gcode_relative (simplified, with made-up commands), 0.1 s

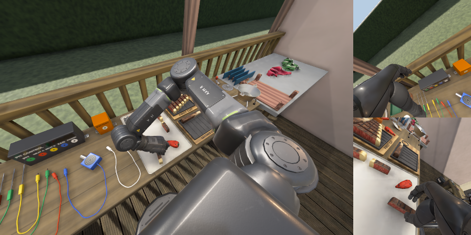R 322 -165 65, 0 0 -100, -35 -94 0, 34, tips 15 22 124, 24 71 125, 7 71 125, -10 40 66, -22 39 60. L 559 235 441, 0 0 -100, -100 0 0, 96, tips 15 12 123, 21 -106 124, 4 -106 125, -13 -107 122, -28 -104 102. Base. Head -41 47. Camera 76 -51 612, 48 -45 -76, -65 -76 3

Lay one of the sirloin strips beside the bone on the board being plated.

T1 G91 G1 X0.1 Y-0.1 Z-4.9 A0.0 B0.0 C0.0 S25.2
T1 M100 (ring) 0.0 0.0 -1.0
